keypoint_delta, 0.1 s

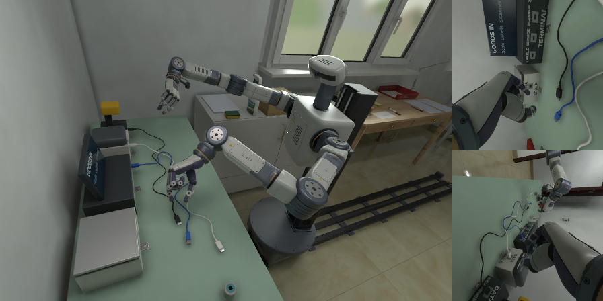R -238 469 927, -56 71 -43, 61 0 -79, 17, tips 15 24 124, 15 69 125, 7 43 74, -10 40 66, -21 40 59. L -87 535 474, 0 71 -70, 100 0 1, 17, tips 15 -25 124, 15 -69 125, 6 -44 74, -10 -40 66, -22 -39 59. Base. Camera 638, 7 58 81, 99 -11 0

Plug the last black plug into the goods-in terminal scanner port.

R500500500503501496497501503t500500500i500499501m500500500r500500500l500500500 L482511500524500507534500496t500500500i500500500m500500499r500499500l501500501 B500500500
